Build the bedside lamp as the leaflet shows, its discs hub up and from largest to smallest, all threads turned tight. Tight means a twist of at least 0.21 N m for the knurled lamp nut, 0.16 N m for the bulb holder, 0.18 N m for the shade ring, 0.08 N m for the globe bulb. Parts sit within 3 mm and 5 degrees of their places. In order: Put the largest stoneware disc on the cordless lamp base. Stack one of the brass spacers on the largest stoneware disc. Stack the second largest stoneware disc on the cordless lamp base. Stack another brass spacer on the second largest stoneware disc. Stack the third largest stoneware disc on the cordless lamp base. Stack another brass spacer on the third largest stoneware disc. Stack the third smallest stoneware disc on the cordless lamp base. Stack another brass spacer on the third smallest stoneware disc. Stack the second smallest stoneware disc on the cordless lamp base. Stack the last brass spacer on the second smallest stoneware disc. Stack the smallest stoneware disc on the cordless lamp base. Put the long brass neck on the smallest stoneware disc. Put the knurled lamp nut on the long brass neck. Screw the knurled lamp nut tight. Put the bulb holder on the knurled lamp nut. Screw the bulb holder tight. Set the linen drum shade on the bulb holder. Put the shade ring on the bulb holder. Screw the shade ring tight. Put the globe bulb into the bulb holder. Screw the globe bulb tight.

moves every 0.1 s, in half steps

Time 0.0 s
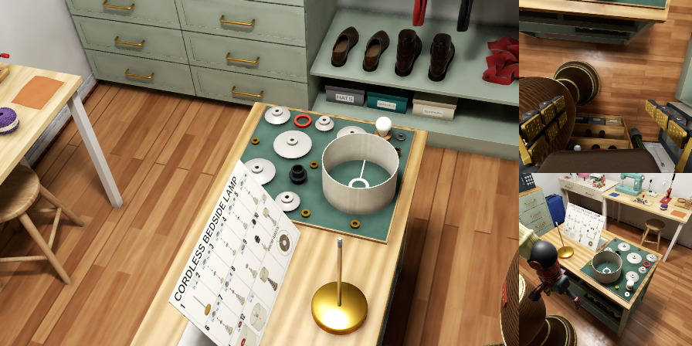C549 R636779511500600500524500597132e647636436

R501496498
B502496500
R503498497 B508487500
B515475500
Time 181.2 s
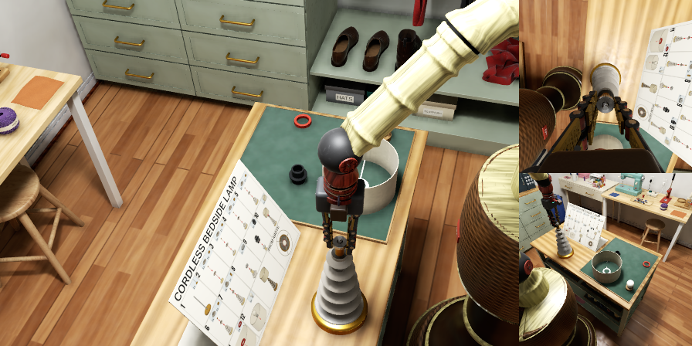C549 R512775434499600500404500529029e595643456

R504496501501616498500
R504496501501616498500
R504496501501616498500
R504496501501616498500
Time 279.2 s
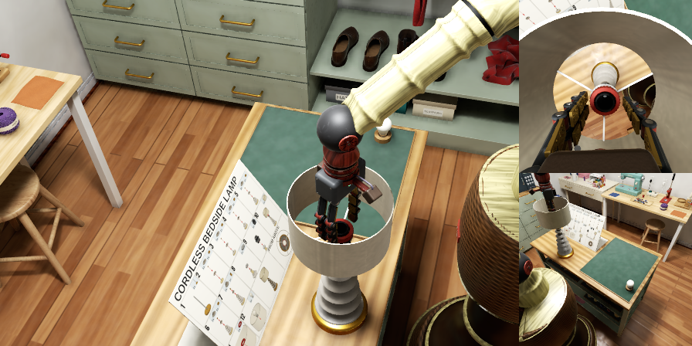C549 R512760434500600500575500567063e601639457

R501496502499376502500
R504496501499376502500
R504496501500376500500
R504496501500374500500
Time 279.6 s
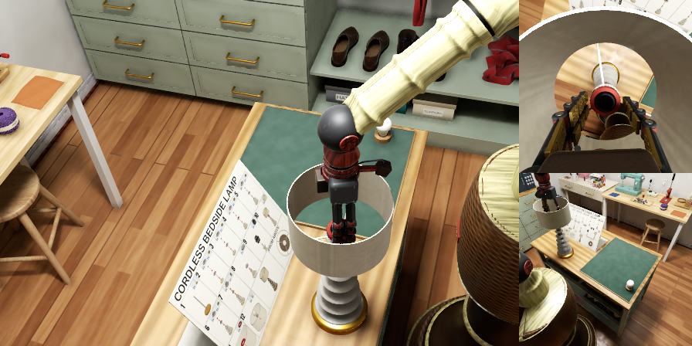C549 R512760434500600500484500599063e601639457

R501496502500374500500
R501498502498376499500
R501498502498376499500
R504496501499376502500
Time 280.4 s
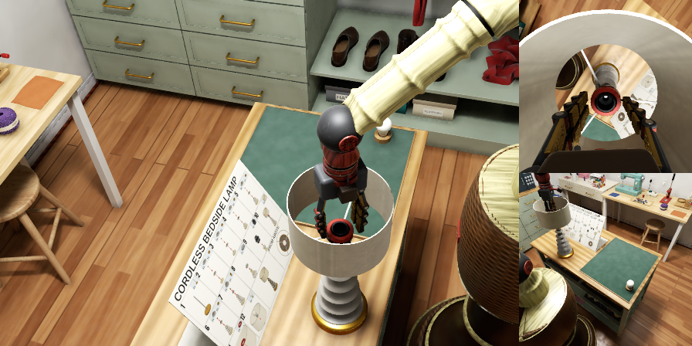C549 R512760434500600500407500464063e601639457

R504496501498376499500
R504498501498376501500
R503496503498380501487
R503496503499400502500
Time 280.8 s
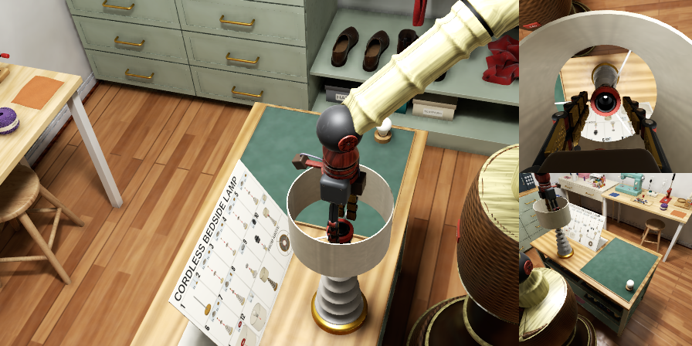C549 R512760434500600500469500405063e601639458

R502496501500428500500
R504498501500460500500
hold
hold
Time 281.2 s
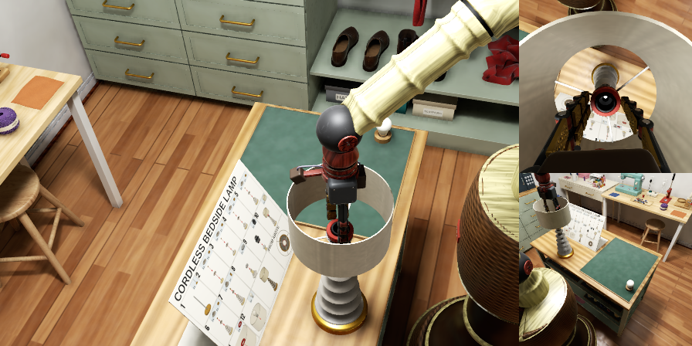C549 R512761434500600500503500400054e601639457

hold
hold
R503496503500500500496
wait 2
R503496503500528500500
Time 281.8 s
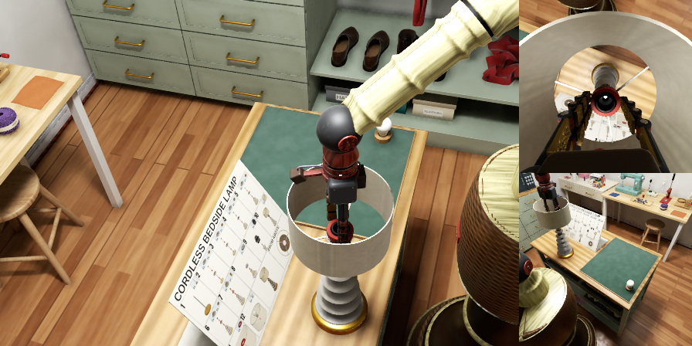C549 R512761434500600500501500400053e601639457

R503496503500558500500
R503496503500588500500
R503496503500604500500
R503496503500614500500
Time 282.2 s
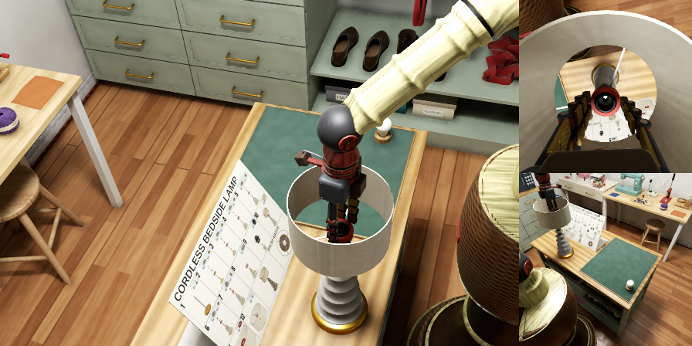C549 R512761434500600499441499420053e601639458

R503496503502616499500
R503496503501616498500
R503496503501614498500
R503496503501614498500
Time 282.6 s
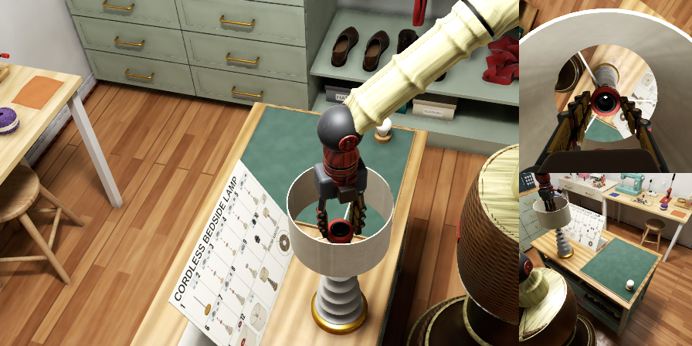C549 R511761434500600499402499479053e601639458

R503496503502616499500
R503496503501616498500
R503496503501616498500
R503496503501616498500
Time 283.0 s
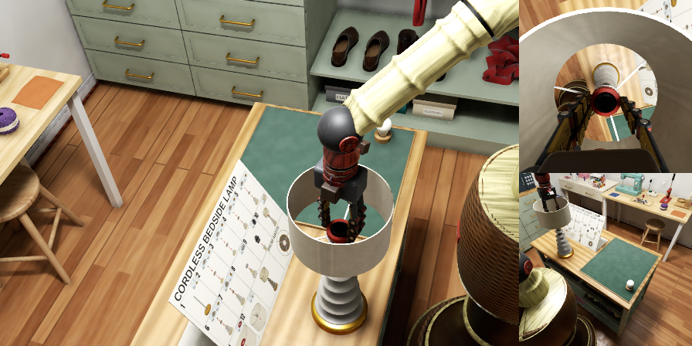C549 R511761434500600500425500566053e601639458

R503496503501616498500
R503496503500616500500
R503496503500614500500
R503496503500614500500
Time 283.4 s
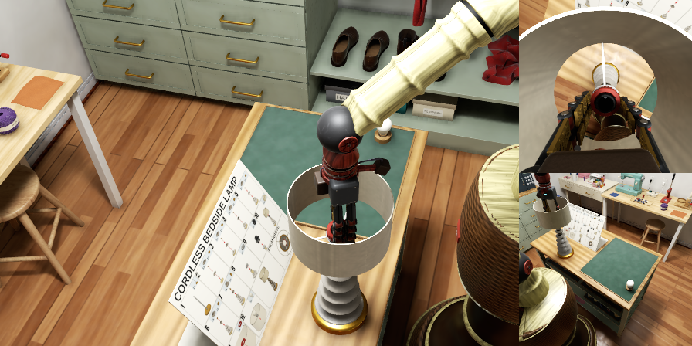C549 R511761434500600500497500600053e601639457

R503496503500616500500
R503498503500616500500
R503498503500616500500
R503498503501616498500
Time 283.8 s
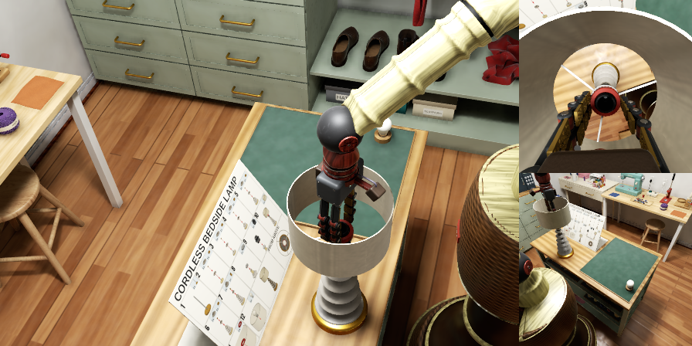C549 R511761434500600500572500569053e601639457

R504498501501616498500
R504498501501616498500
R504498501501616498500
R504498501501616498500
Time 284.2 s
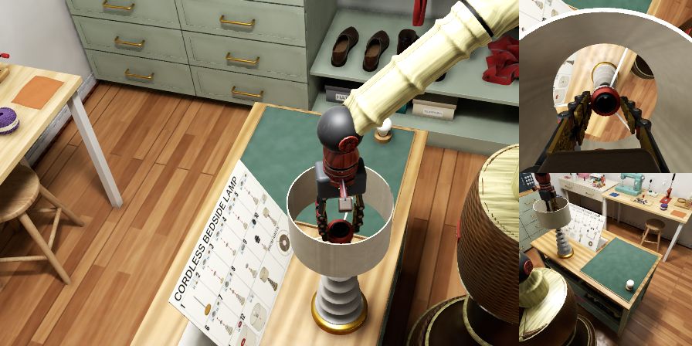C549 R511761434499600500600500494053e601639457

R504498501501614498500
R504498501501614498500
R503498503501612498510
R503498503501594498500
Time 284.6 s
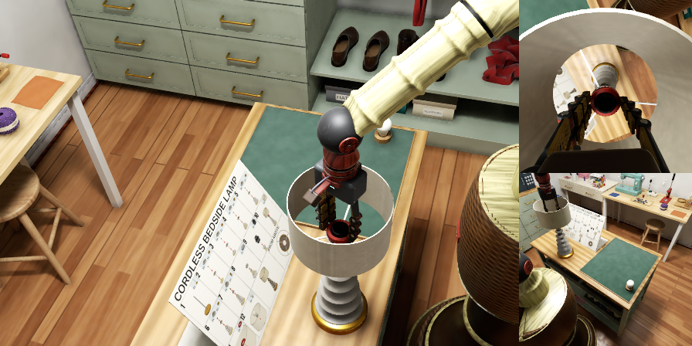C549 R512761434500600500565500424053e601639457

R503498503500568500500
R503496503500538500500
hold
R502496501
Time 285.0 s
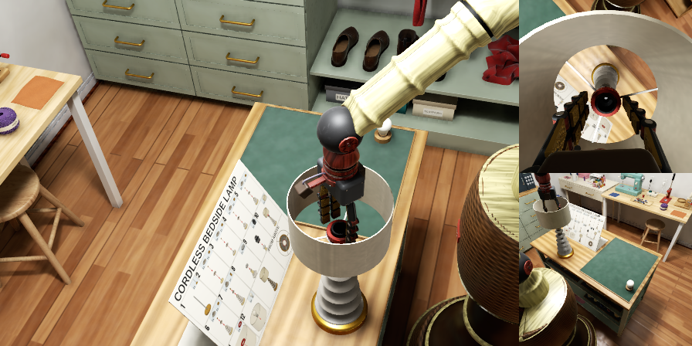C549 R512761434500600500545500411063e601639457

hold
hold
hold
hold
R503496503500474500500
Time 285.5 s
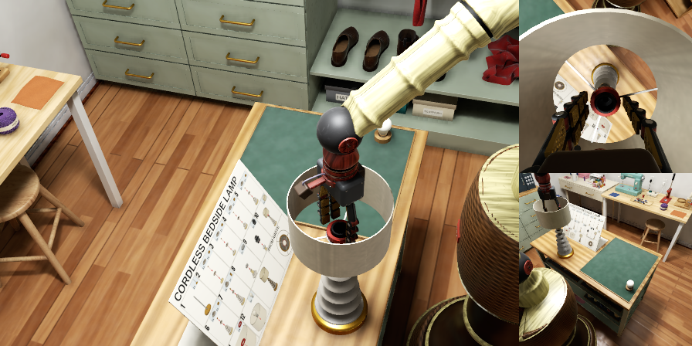C549 R512761434500600500546500411063e601639457

R501498502498444499500
R502498501498418501500
R502496501499402502500
R504496501499392502500
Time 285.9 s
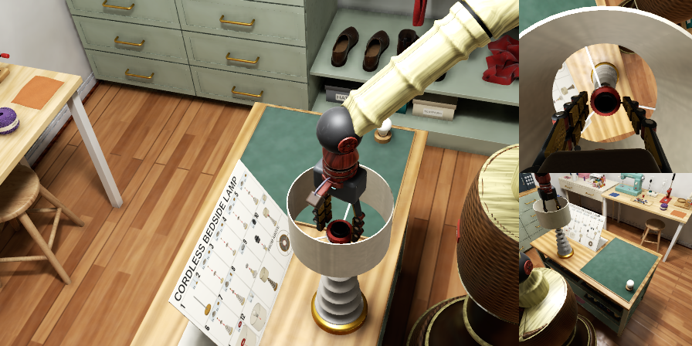C549 R511762434500600500579500438063e601639457

R504496501500390500500
R503496503500390500500
R501496502500390500500
R503496503500390500500
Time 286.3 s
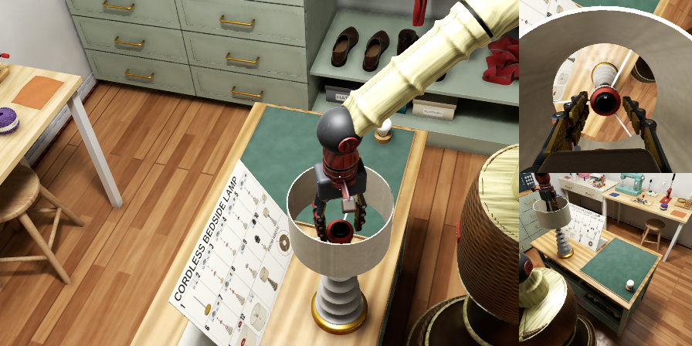C549 R511761434500600500599500512063e600639457

R504498501500392500500
R504496501498392501500
R503496503498390499500
R503496503500390500500
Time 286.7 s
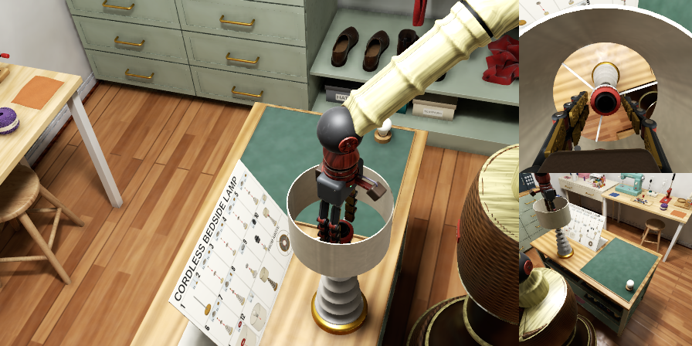C549 R512761434500600500554500584063e601639457

R501498502499390502500
R502498501499390502500
R503496503500394500487
R504496501500414500500
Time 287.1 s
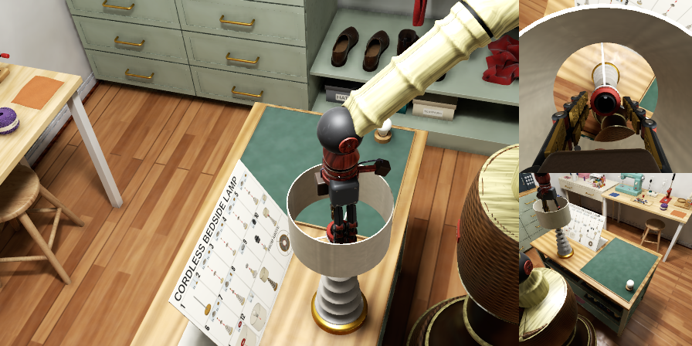C549 R512761434500600500479500598063e601639457

R502496501500436500500
R502496501500466500500
R501496502500488500500
hold
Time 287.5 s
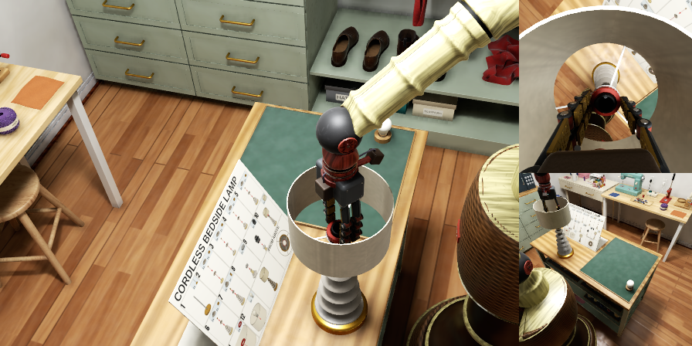C549 R511761434500600500451500587053e600639457

hold
hold
R503498503500500500496
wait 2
R503498503500524500500
R503498503500552500500
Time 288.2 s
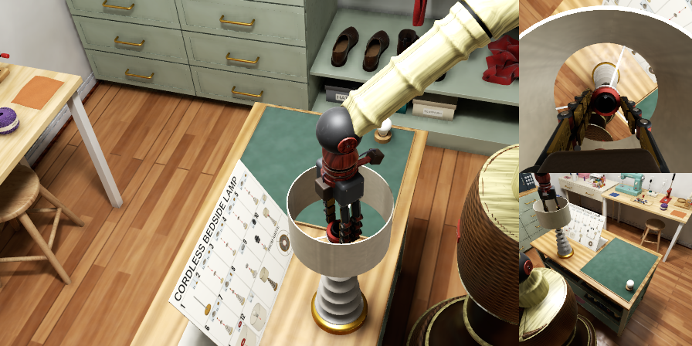C549 R511761434500600500456500590053e600639457

R504498501500580500500
R504498501500596500500
R504498501500602500500
R503498503500604500500
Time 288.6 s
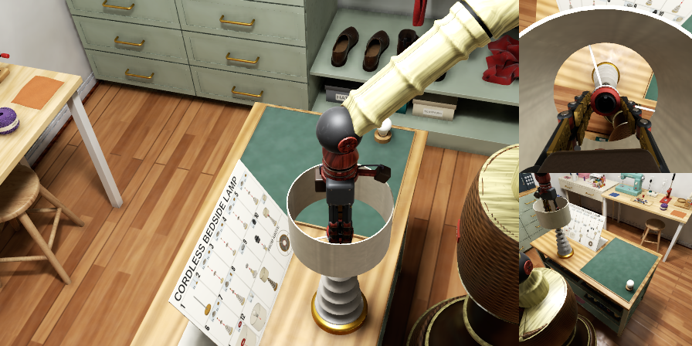C549 R511761434500600500518500598053e600639457

R503498503500606500500
R504498501500606500500
R504498501501604498500
R504498501501604498500
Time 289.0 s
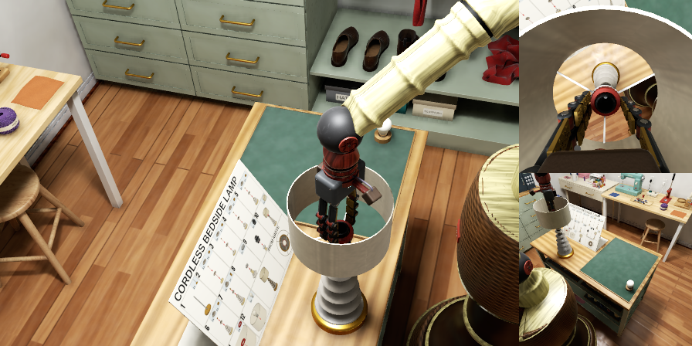C549 R511762434500600499575501566053e601639457

R504498501501604498500
R504498501502602499500
R504498501501584498500
R504498501501562498500
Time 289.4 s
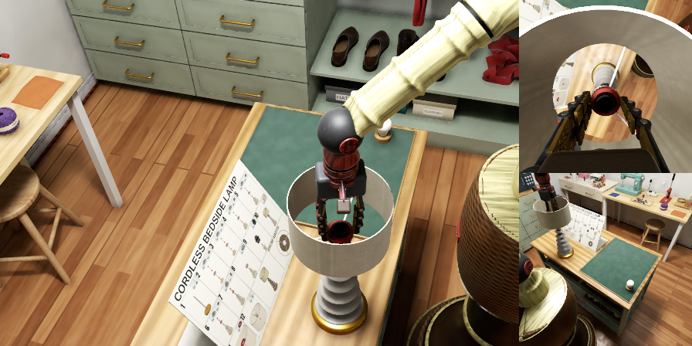C549 R511762434500600500600500494053e601639457

R504498501500534500500
hold
hold
hold
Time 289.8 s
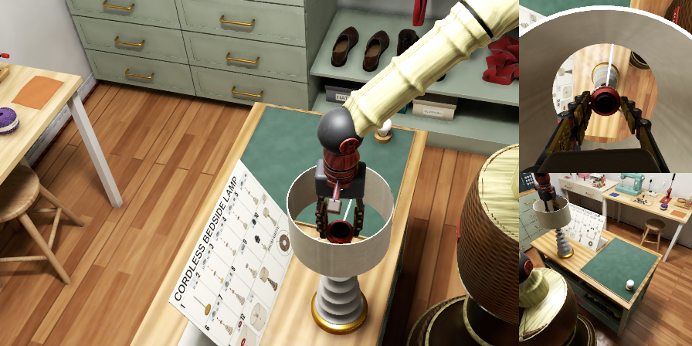C549 R511762434499600500598501479053e601639457

R503496503498512499500
R501496502498522499500
R501496502500518500500
hold
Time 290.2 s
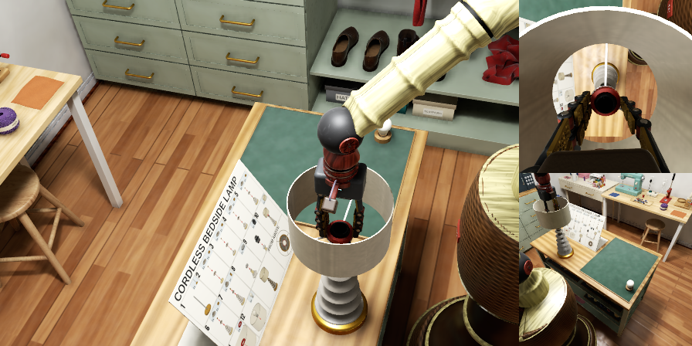C549 R511762434499600500595500469053e601639457

hold
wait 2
R504496501500512500500
R504496501500520500500
R504496501500516500500
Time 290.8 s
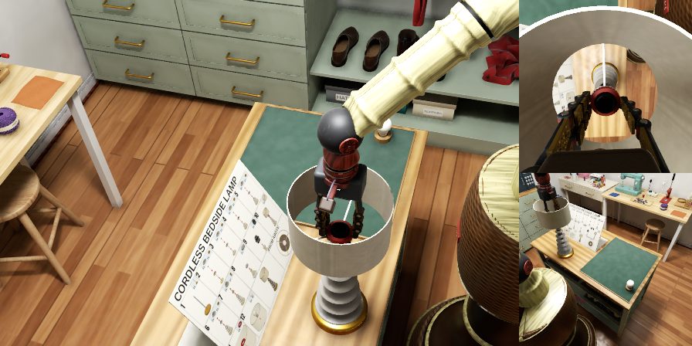C549 R511762434500600500593500464053e601639457

hold
R503496503500502500500
hold
R503496503500502500500
R503496503500512500500
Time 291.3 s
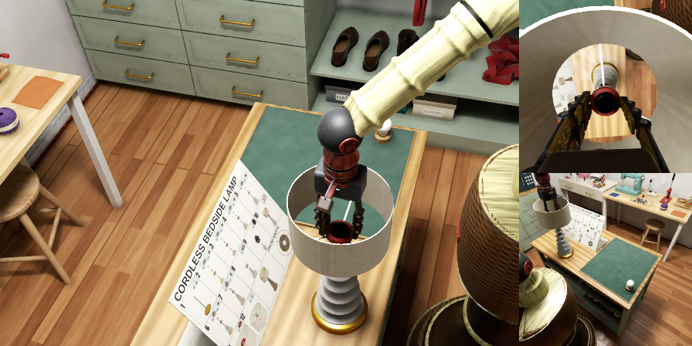C549 R511762434500600500591500459053e601639457

R503496503500520500500
R504496501500516500500
hold
hold
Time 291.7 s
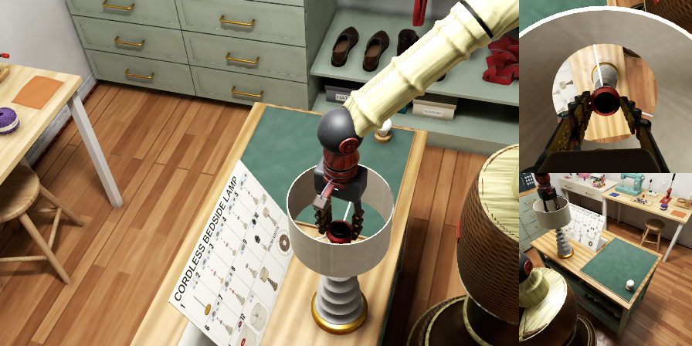C549 R511762434500600500587500450053e601639457

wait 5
R504496501500500500510
hold
hold
hold
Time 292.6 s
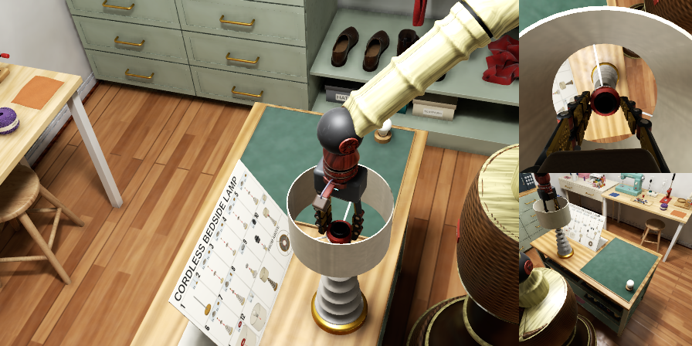C549 R512762434500600500587500450057e601639457

hold
hold
hold
hold
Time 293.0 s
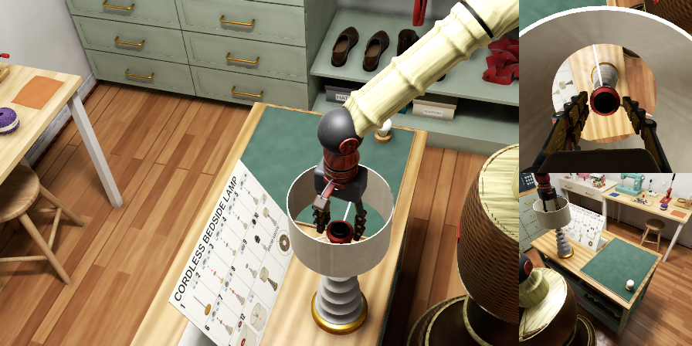C549 R512762434500600500587500450063e601639457

hold
R504496501500472500500
R504496501500440500500
R502498501498408499500
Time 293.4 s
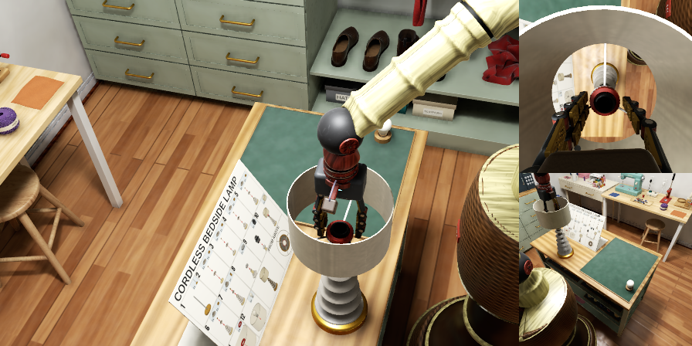C549 R512762434500600500595500468063e601639457

R501498502498390499500
R501496502499382502500
R503496503499378502500
R504496501500378500500
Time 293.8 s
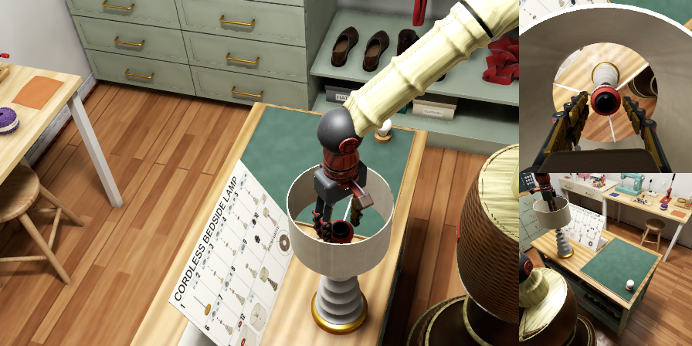C549 R511762434500600500588500547063e601639457

R503496503500378500500
R501496502500378500500
R503498503498378499500
R504498501498380499500
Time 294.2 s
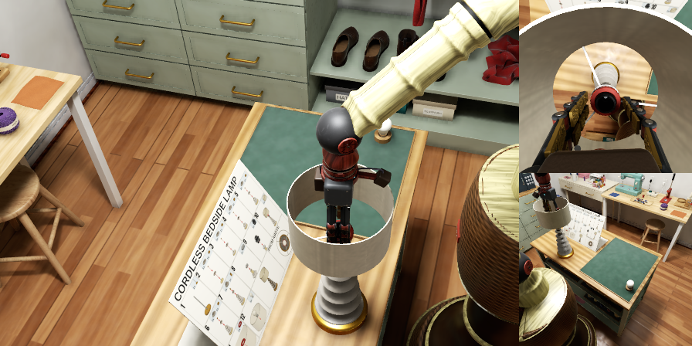C549 R512762434500600500520500598063e600639457

R502496501499380502500
R501496502499378502500
R503496503499378502500
R503498503500378500500
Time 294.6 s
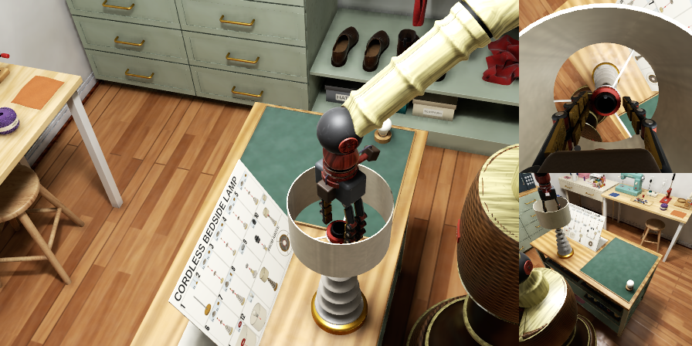C549 R512762434500600500430500572063e600639457

R504496501500378500500
R502496501500378500500
R502496501498380501500
R504498501498380501500
